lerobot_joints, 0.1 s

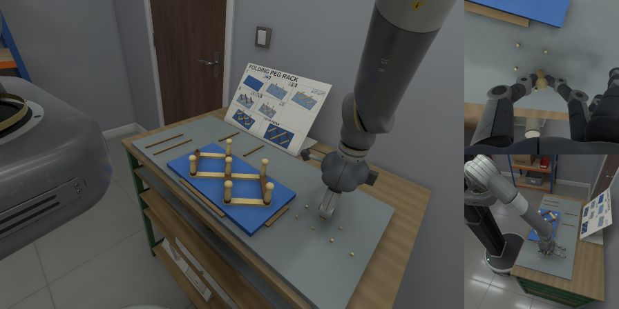R joints 50 61 26 95 -53 36 -10, 566 -288 63, 6 0 -100, 100 3 6, 10, tips 0 -19 176, 30 123 158, 0 14 178, -30 122 160. Torso joints 925. Base. Camera 67 -306 493, 69 46 -56, 59 -80 6
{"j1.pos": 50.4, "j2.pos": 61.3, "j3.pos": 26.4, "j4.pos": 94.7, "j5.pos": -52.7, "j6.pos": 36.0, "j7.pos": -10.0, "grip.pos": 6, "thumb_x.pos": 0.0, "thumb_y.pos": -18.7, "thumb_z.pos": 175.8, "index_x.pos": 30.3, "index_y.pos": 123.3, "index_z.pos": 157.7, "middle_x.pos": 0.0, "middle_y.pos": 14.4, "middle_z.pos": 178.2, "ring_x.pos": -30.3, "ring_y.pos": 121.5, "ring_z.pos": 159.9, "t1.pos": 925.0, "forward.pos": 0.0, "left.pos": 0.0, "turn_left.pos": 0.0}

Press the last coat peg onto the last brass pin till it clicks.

{"j1.pos": 50.5, "j2.pos": 61.2, "j3.pos": 26.4, "j4.pos": 94.8, "j5.pos": -52.6, "j6.pos": 36.1, "j7.pos": -10.1, "grip.pos": 0, "thumb_x.pos": 0.0, "thumb_y.pos": 1.3, "thumb_z.pos": 166.8, "index_x.pos": 30.3, "index_y.pos": 115.3, "index_z.pos": 163.7, "middle_x.pos": 0.0, "middle_y.pos": -15.6, "middle_z.pos": 162.2, "ring_x.pos": -30.3, "ring_y.pos": 115.5, "ring_z.pos": 164.9, "t1.pos": 925.0, "forward.pos": 0.0, "left.pos": 0.0, "turn_left.pos": 0.0}
